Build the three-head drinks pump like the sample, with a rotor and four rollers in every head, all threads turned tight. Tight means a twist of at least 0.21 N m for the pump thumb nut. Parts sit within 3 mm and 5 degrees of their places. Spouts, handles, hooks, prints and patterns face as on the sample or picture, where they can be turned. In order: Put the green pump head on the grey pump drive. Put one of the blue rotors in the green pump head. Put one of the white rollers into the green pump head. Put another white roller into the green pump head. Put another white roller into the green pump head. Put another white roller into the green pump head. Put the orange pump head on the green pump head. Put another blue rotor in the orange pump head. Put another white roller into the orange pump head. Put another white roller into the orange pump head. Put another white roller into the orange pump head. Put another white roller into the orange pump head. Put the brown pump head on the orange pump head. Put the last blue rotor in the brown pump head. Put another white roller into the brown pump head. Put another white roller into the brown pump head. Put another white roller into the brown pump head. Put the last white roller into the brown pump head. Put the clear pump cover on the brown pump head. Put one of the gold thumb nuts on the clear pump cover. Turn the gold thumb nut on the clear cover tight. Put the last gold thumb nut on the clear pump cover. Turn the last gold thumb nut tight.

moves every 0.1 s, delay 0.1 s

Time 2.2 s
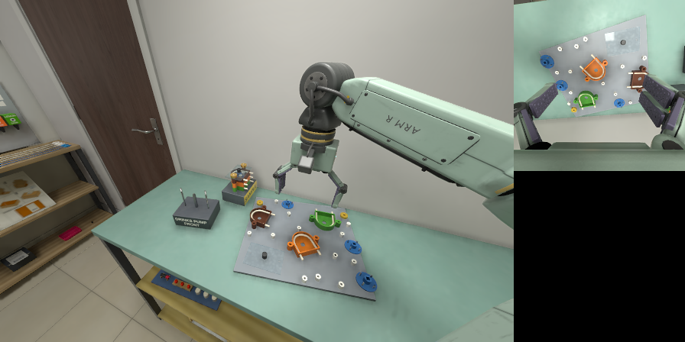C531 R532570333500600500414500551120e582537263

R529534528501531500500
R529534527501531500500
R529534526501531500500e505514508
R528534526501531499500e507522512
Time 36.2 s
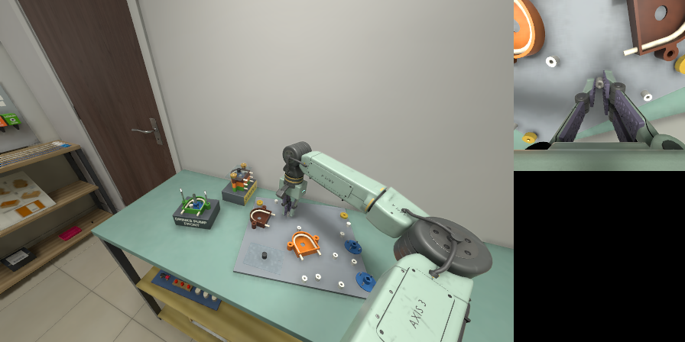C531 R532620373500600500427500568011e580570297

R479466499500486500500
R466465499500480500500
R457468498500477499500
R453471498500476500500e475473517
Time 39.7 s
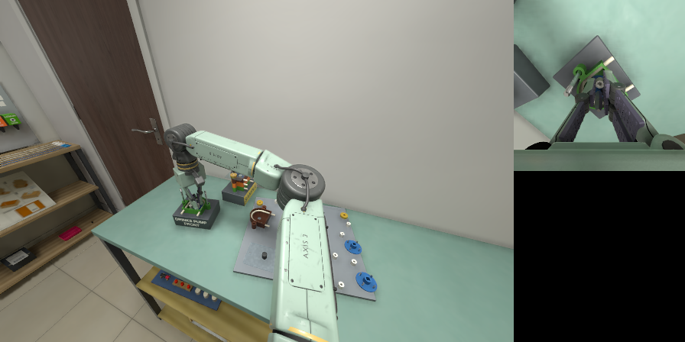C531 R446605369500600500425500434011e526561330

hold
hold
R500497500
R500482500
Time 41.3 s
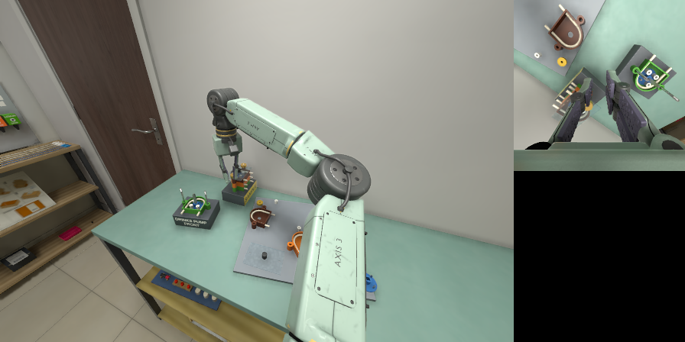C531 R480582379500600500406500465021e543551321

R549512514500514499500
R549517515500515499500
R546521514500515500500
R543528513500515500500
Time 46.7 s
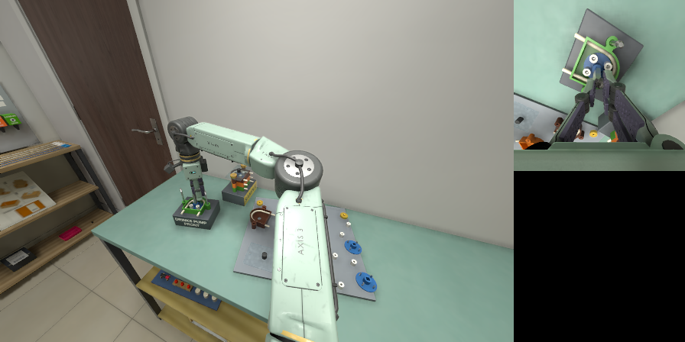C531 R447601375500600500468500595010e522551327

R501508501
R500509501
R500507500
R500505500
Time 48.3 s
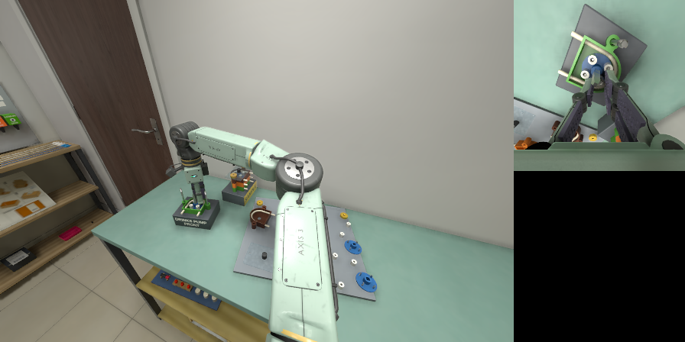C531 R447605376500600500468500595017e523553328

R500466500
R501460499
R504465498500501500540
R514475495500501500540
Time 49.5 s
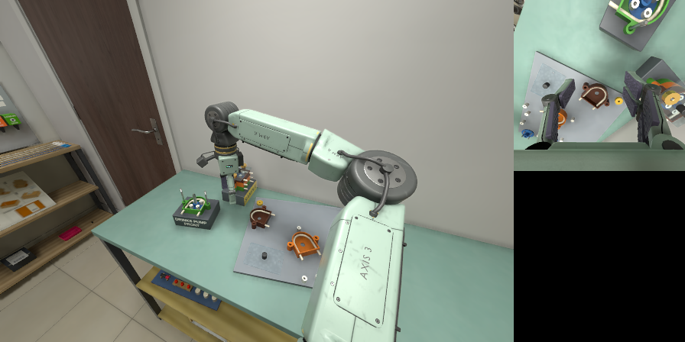C531 R481589362499600500470499595080e552545312

R549514481
R549515481499501500500
R548515482
R547516482
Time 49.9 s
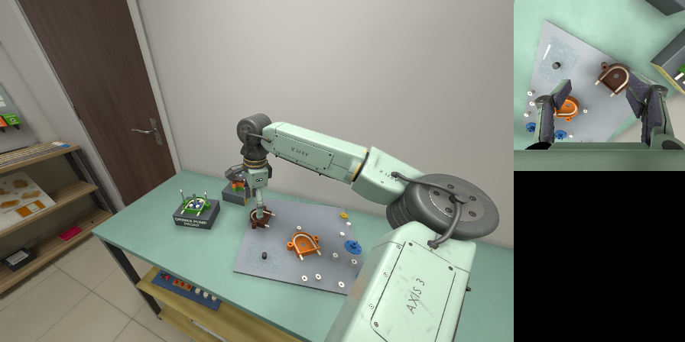C531 R502595354500600501472499596086e570549299

R547517482499501499500e529511464
R546518482e526511463
R546519482
R544522483500501500500
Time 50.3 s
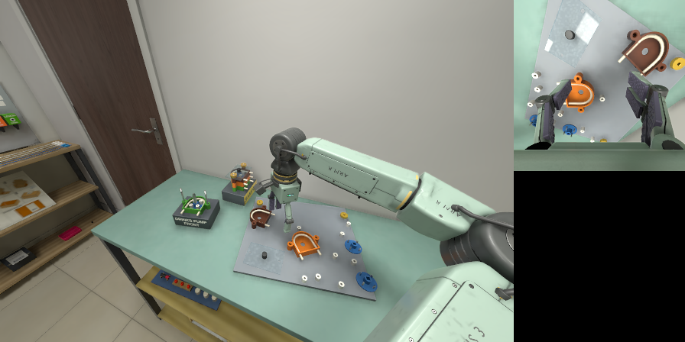C531 R522602346500600500472500596086e583554284

R540523485
R531523488
R519519493499501499500
R509512497
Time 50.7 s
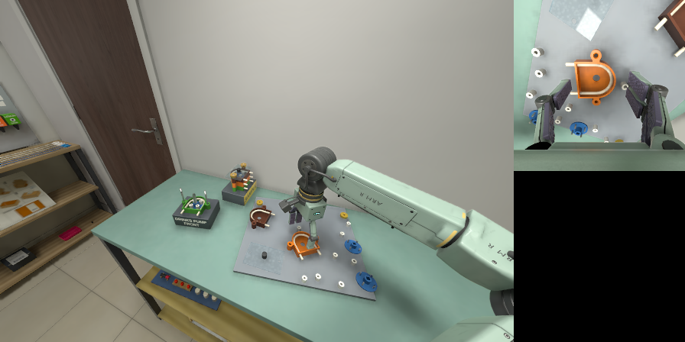C531 R538612341499600501473499596086e591562269

hold
hold
hold
R500505500
R500510500
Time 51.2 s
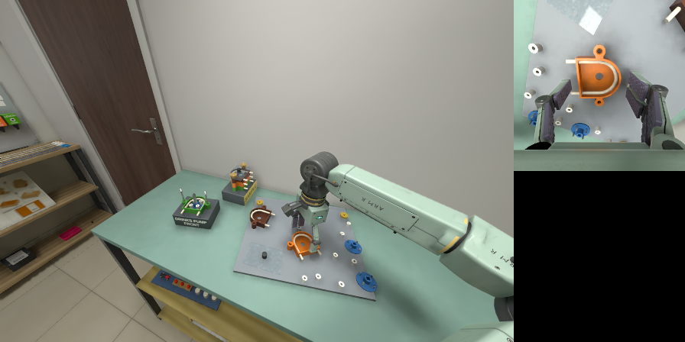C531 R539614340500600500474500597086e592563268

R500511500
R500509500500500500481
R500506500
hold
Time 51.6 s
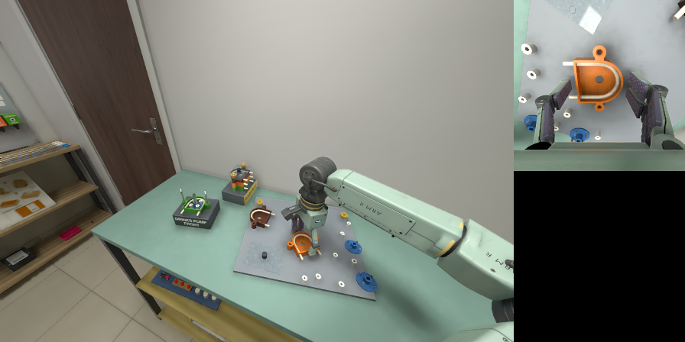C531 R539618340500600500474500597086e593565268

hold
hold
hold
hold
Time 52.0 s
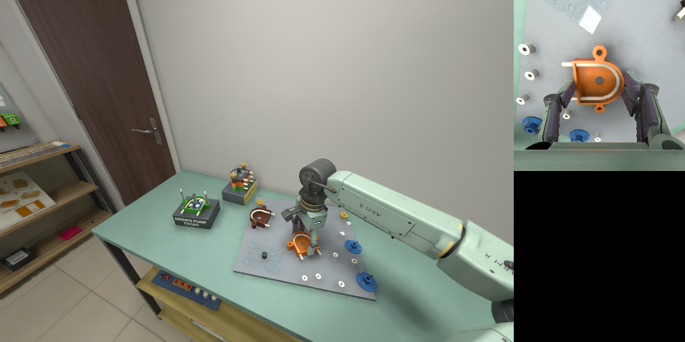C531 R539619340500600500474500597073e593565268

R500500500500500500492
hold
hold
R498488501
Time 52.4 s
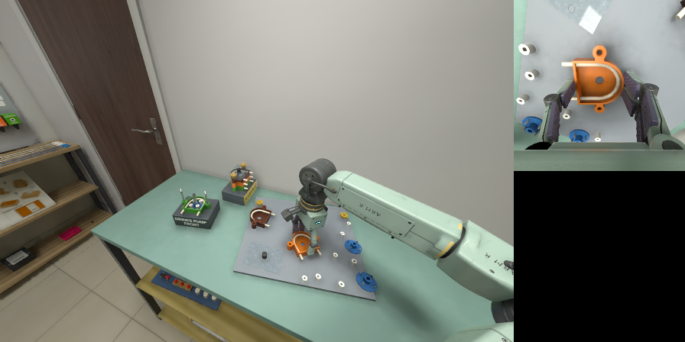C531 R539619340500600500474500597072e593565268

R493476502500502500500
R481469507500504500500
R468467511500505500500
R458469514500505500500
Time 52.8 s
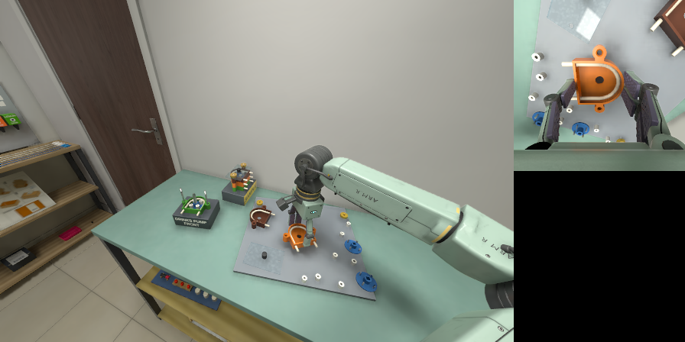C531 R533608342500600500478500597072e591560271

R455473515500506500500
R454476516500506501500
R454479516501506501500
R453481516501506501500
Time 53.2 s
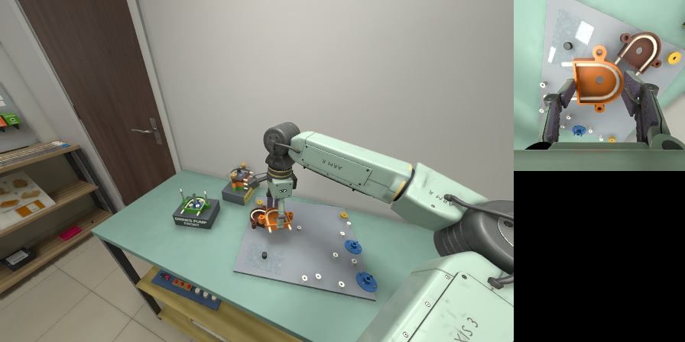C531 R514597349500600499486501599072e580550286

R451481517501506500500e467489536
R452482517500506500500e466498538
R452484517500506500500e464496534
R451485517500506501500
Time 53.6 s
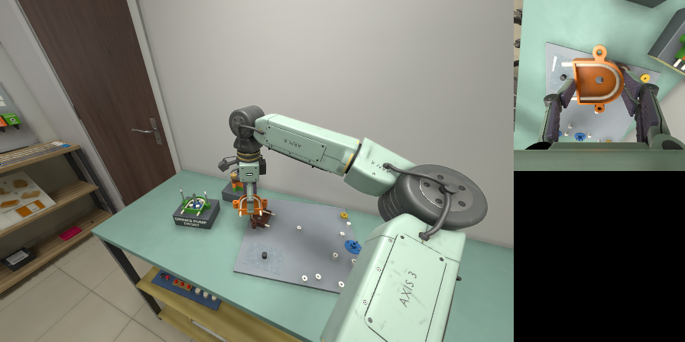C531 R493589356500600500495500600072e566546301

R450485517501506501500
R450486517501506500500
R451488517501505500500e455504527
R449490518501506500500e452508527
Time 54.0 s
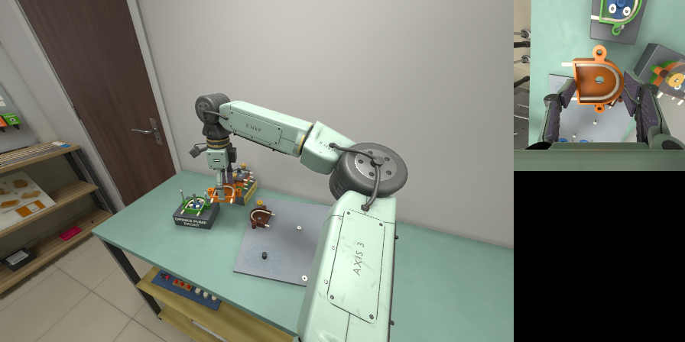C531 R472583363501600499505501600072e547542313

R450494518501506500500
R452497516501505500500
R456501515501505501500
R469508512501504501500
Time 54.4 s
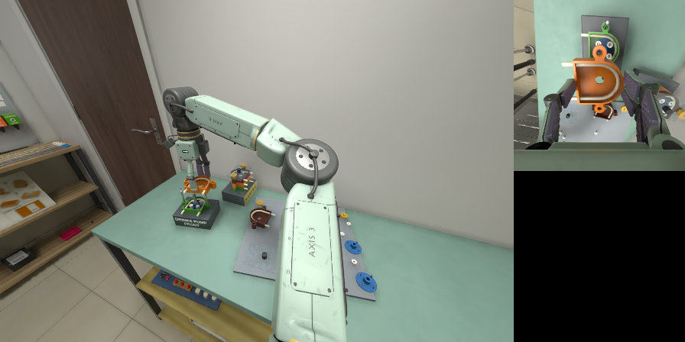C531 R450581370501600500513500599072e525543323

R483512507501503501500
R494509503
R499503501500500500500
hold
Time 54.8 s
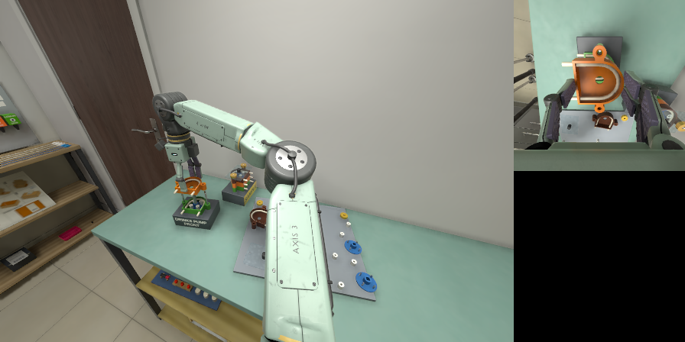C531 R443584373500600500517500599072e517545325

hold
R500503500
R500506500
R500509500
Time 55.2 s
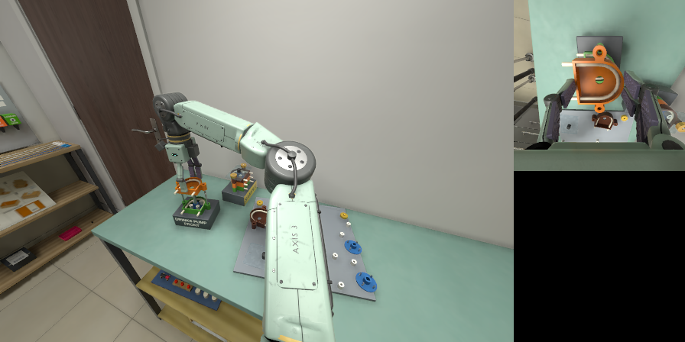C531 R443585373500600500516500599072e517546325

R501511500
R500518500
R500524500
R501528501
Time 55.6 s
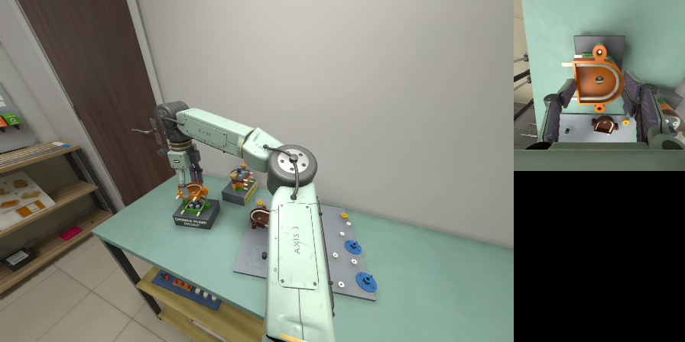C531 R443591373500600500516500599072e518548326

R501526502
R501520501
R501512501
R501505500
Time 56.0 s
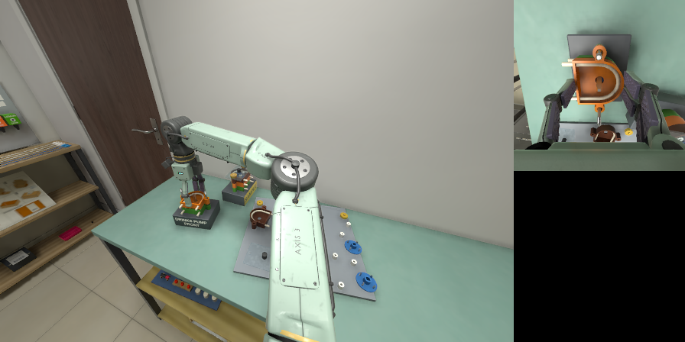C531 R443601373500600500516500599072e520553328

hold
R501500501
hold
R501500501500500500510
hold
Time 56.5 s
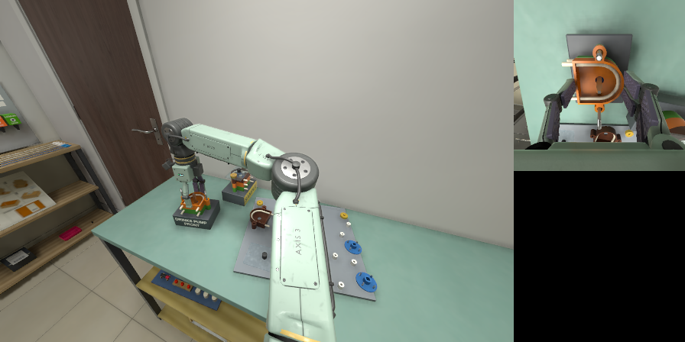C531 R444602373500600500516500599073e521553328

hold
hold
R499496500
R500480500500501500500
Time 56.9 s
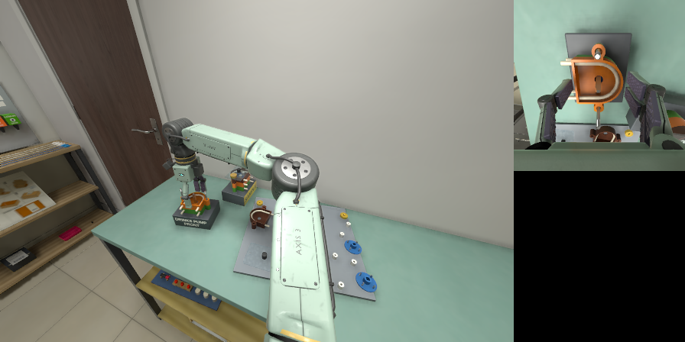C531 R444602373500600500516500599082e521553328

R502465499500502500460
R509464496500505500460
R520471494500510500460
R536480491500514500500
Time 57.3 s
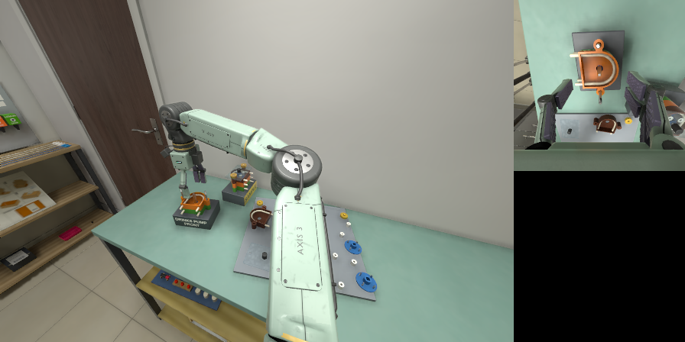C531 R446589372500600500522500598082e520548326

R549487488500516500500
R554495486499517500460
R555500486499518500460
R556504486499518500464e548509481
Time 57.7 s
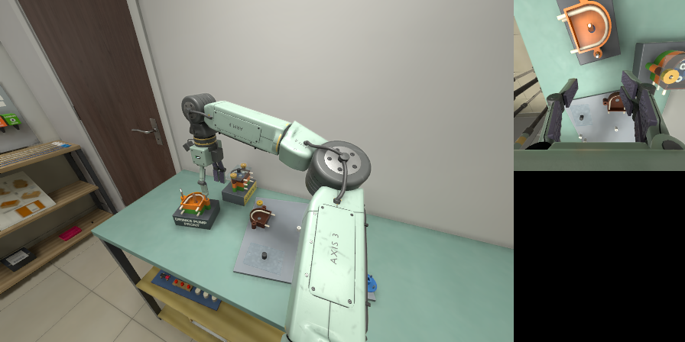C531 R467585367500600501545500589063e537543319

R555505486499517500500e546513480
R556508486499518499500e545509474
R554508486499518499500
R555510485499518500500
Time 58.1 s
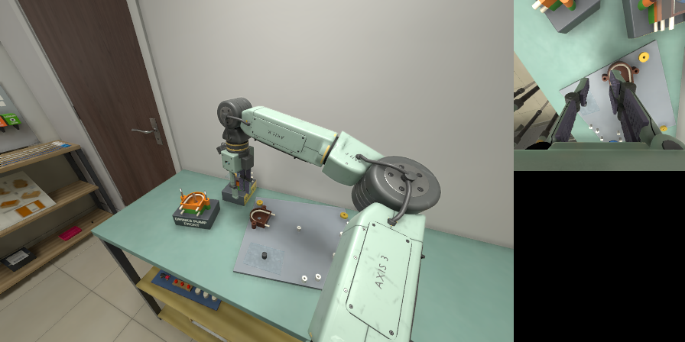C531 R490587361500600501567500574031e558546309

R554511486499517500500
R553512487500517499500
R553512487500517499500
R553512486499517500500
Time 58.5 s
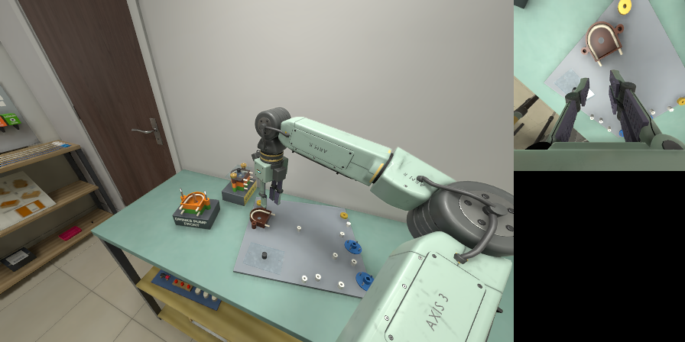C531 R514592355500600501584499555031e574548293

R554513486499518500500
R552514486500517500500
R552514486500517500500
R553515487500517499500
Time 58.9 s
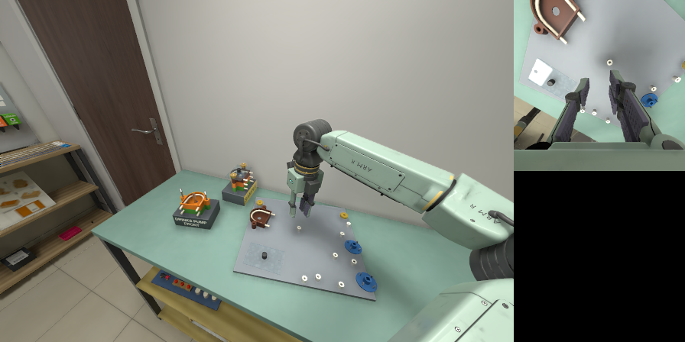C531 R537597349499600501595500531031e585551277

R552516487499517499500
R552517487499517500500
R552518486500518500500e509506467
R552519486500518499500e506504469
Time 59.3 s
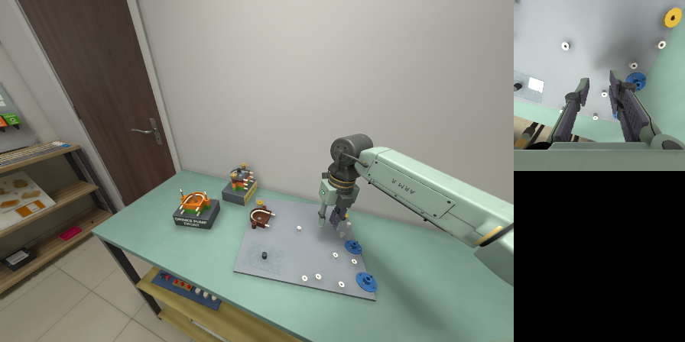C531 R560605343499600500600501505031e592555262

R547519488500516499500e505506475
R539519490500514500500
R527516493500510500500
R514510496500505499500
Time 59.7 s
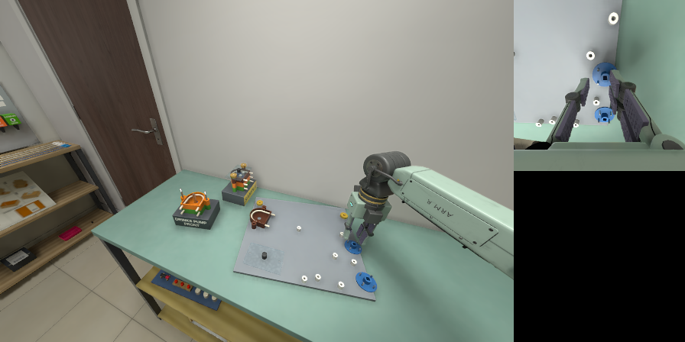C531 R578613338499600500598501482032e594559250

hold
hold
hold
hold
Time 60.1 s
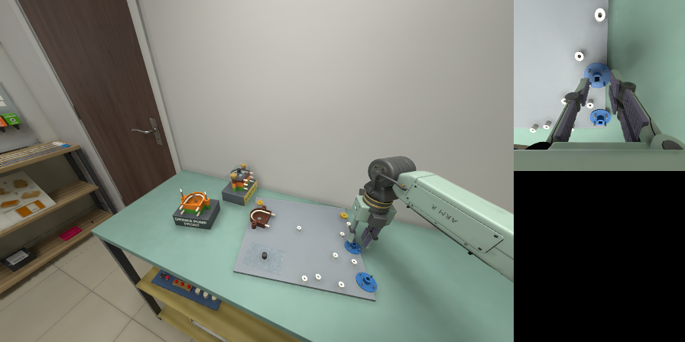C531 R581614338500600500598500480031e595560249

hold
R499506501500499500500
R499511501500498500500
R500513501
R500511500500499500486
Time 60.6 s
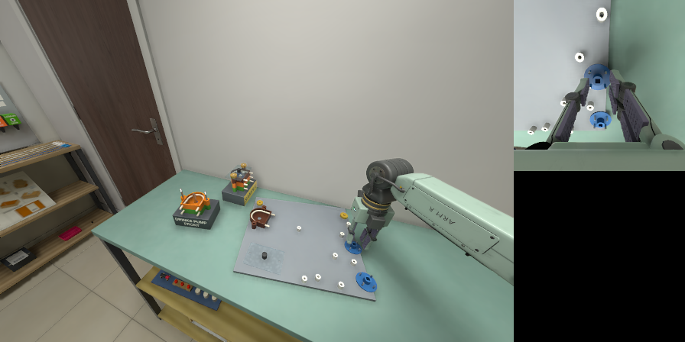C531 R580617338500600500598500481031e595561249

R500507500500500500500
R500503500
R500501500
hold
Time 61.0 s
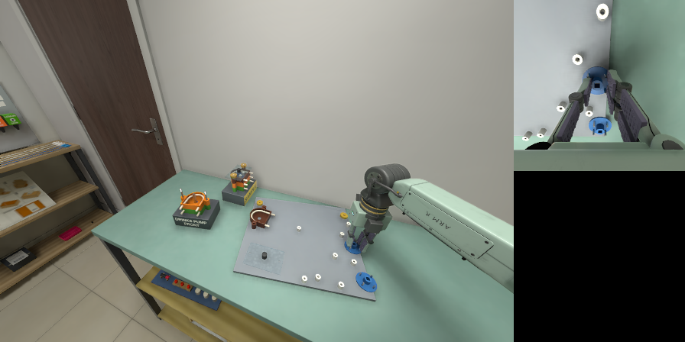C531 R580620338500600500598500481024e595562249

hold
R500501500500500500492
hold
hold
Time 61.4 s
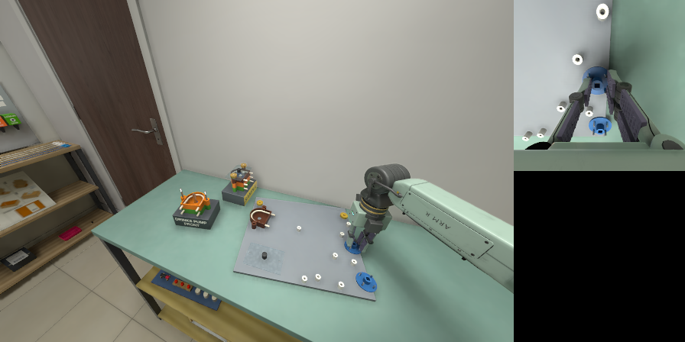C531 R580620338500600500598500481023e595562249

R498490500500501500500
R493480502500503500500
R478474506500509500500
R462475510500514500500
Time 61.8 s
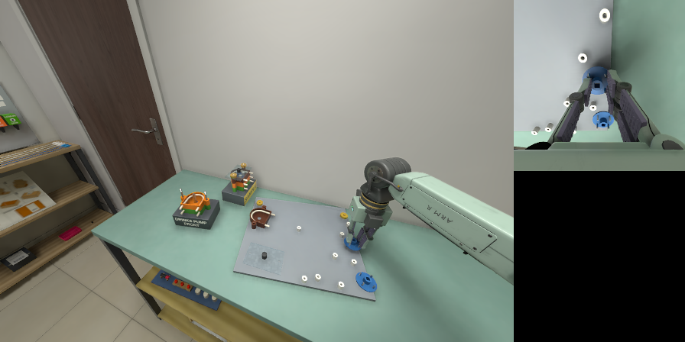C531 R578614339500600500597500478023e595560249

R453477512500516500500
R449479513500517500500
R448482513500517501500e492494530
R448483513500516501500e492498532
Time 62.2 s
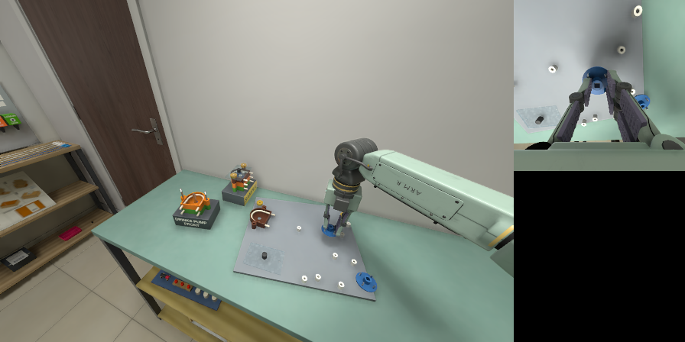C531 R558605344501600500589499455023e590550258

R448484513500517501500e489497535
R448484513500517500500e486496537
R447486513500517500500e482491536
R446486514500517501500e479492538
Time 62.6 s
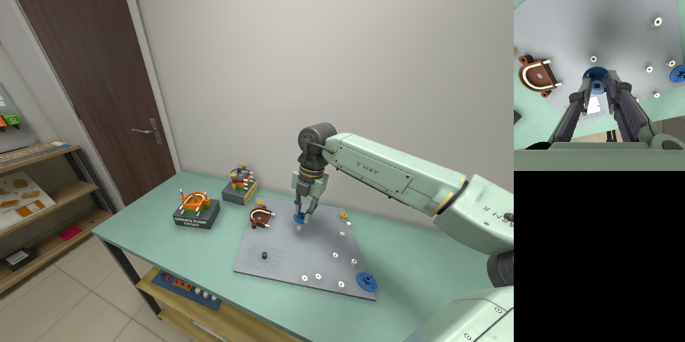C531 R535597350501600500575500434023e586549273

R447487513500517501500e478496538
R448488513500517501500e475495537
R447488513501517500500e472498539
R445488514501517500500e468496538
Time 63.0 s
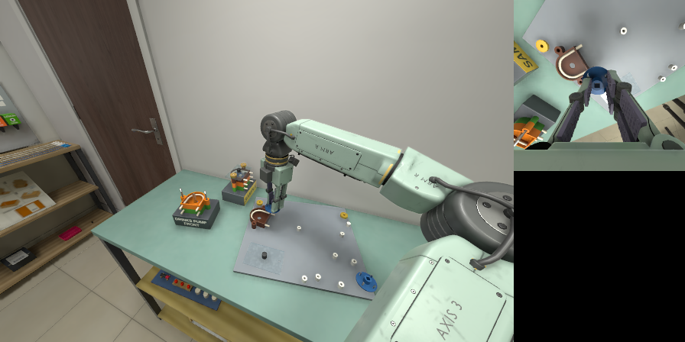C531 R511592355500600500556500417023e575546290

R447489514500517501500e466498536
R446489514500518501500e463500536
R446491513501517500500e460496531
R445491513501517500500e456490526
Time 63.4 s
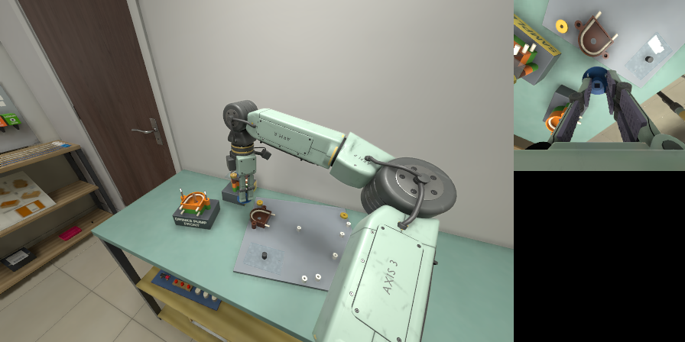C531 R488587361500600499533499405023e560545306

R446492513501517500500
R446493514501517501500
R445495514501517501500
R447498514500516501500
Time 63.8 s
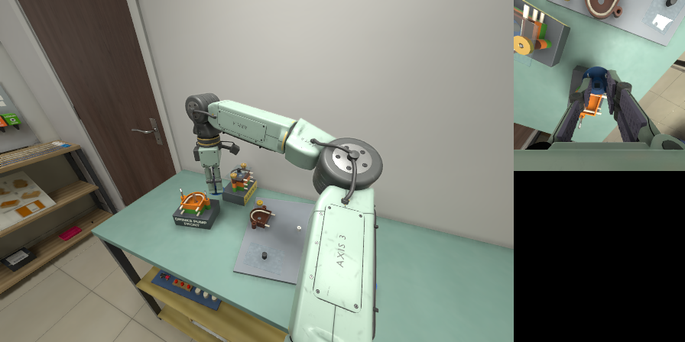C531 R464584367500600500508500400023e540541316

R450503513500516500500
R458509511501514500500
R475515507502509500500
R490518504501505501500
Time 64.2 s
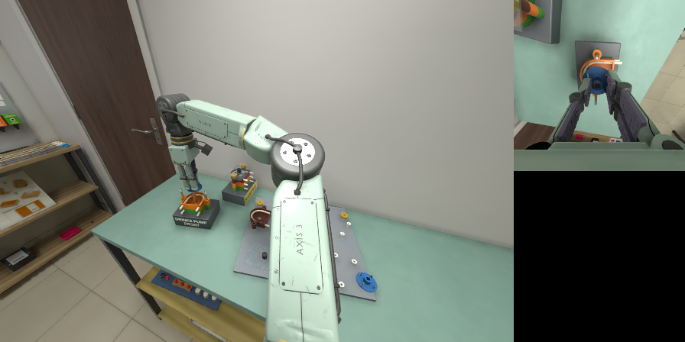C531 R444586372501600500486500401023e520540322

R499513502
R501505500
hold
hold
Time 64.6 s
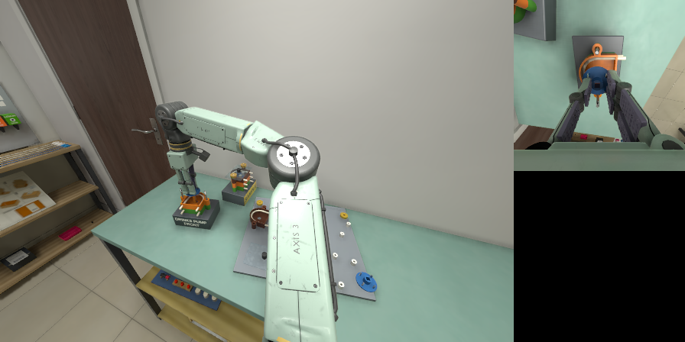C531 R443590372500600500484500401023e518542324

R501503501
R501507501
R500510500
R500511500
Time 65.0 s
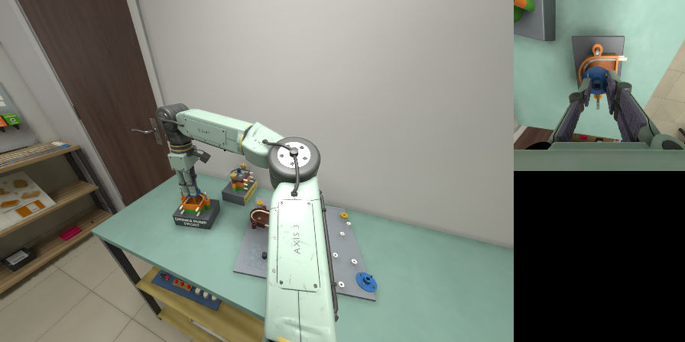C531 R443592372500600500484500401023e519543324

R500515499
R501518499
R501515500
R501510499
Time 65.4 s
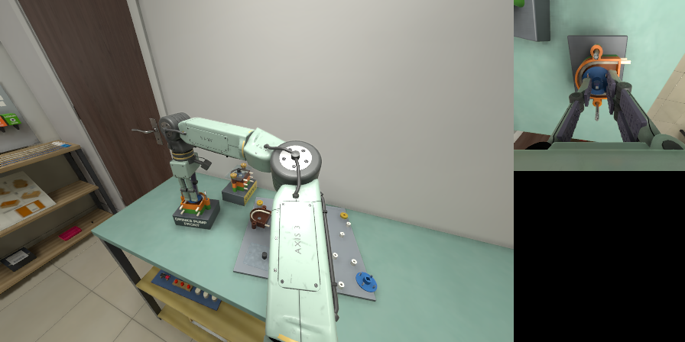C531 R443599372499600500484500401023e520545325

R500508500
R500508500
R500506500
hold
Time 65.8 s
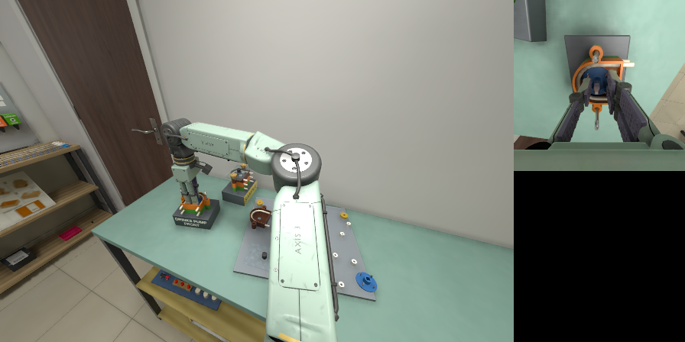C531 R443602372500600500484500401023e521547325

hold
R501500500500500500510
R501500500500500500506
hold
hold
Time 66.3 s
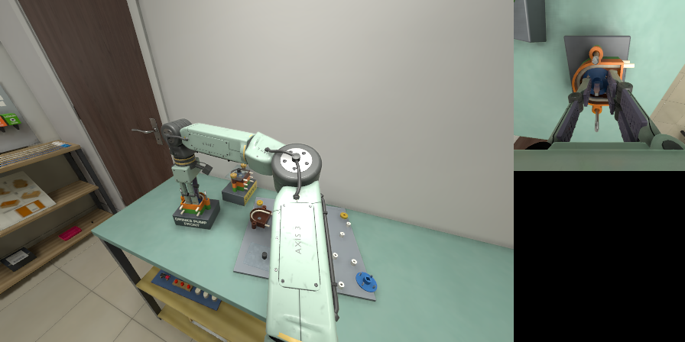C531 R444602372500600500484500401028e521547325

R499490500
R499471500e495492497
R502462499
R506466498500499500500
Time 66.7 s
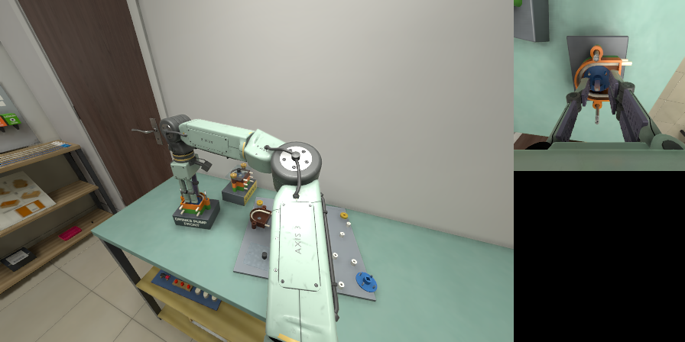C531 R443597372500600500484500401029e520545325

R517476497500498499492
R532484495500498499500
R545493492500497500500
R552502491500497500500
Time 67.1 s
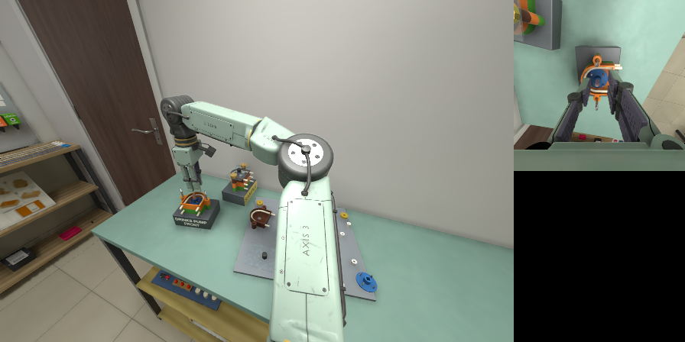C531 R451585371500600501486501401024e525540321

R555508491499497500500e550511487
R554511491499497500500e549521489
R554514491499497500500e547519485
R554515491499497499500e543513479
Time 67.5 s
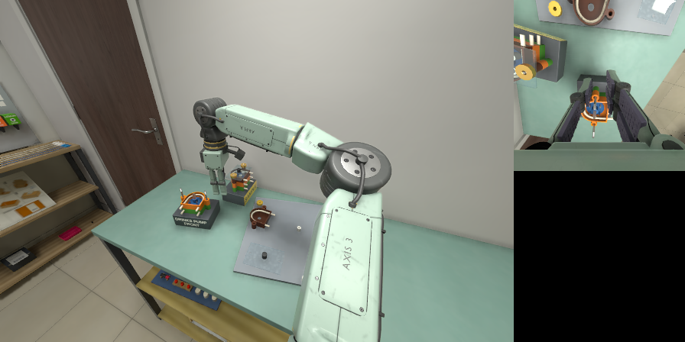C531 R474588367500600501490501400021e546544315

R553516491499497499500e540512477
R553518491500497500500e539514475
R551518491500497500500
R551519491499497500500
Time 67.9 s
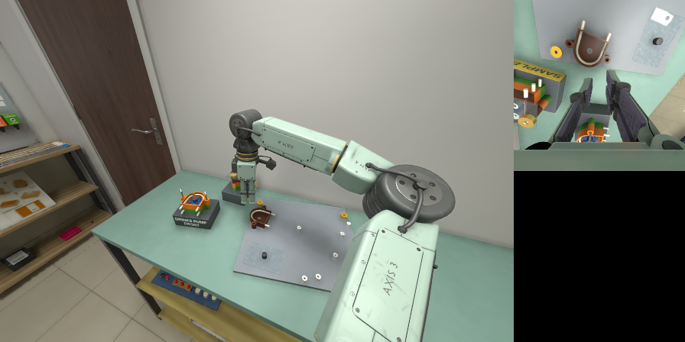C531 R497595363500600501495501400021e565549305

R551520491499497499500e530509470
R552522491500497499500e528509468
R550523491500496499500
R549525492500497500500
